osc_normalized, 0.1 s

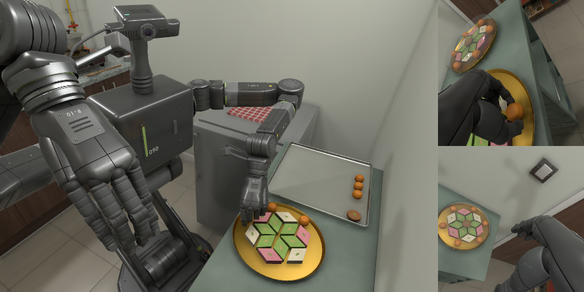R 424 -322 398, 0 0 -100, 100 0 0, 96, tips 15 -12 123, 21 106 124, 4 106 125, -13 107 122, -28 104 102. L 395 38 32, 0 1 -100, -48 88 1, 15, tips 15 -26 124, 16 -68 125, 7 -44 67, -10 -41 59, -22 -41 53. Base. Camera 669 -420 655, -53 63 -57, 76 66 2

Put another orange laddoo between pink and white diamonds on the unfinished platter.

[0.000, 0.000, 0.000, 0.000, 0.000, 0.000, -1.00, 0.000, 0.000, 0.000, 0.000, 0.000, 0.000, 0.000, 0.000, 0.000, 0.000, 0.000, 0.000, 0.000, 0.000, 0.000, -0.001, -0.001, -0.007, 0.000, 0.000, 0.000, 0.72, -0.003, 0.016, 0.003, 0.000, -0.016, 0.003, 0.000, 0.000, 0.000, 0.000, 0.000, 0.000, 0.000, 0.000, 0.000, 0.000, 0.000, 0.000]
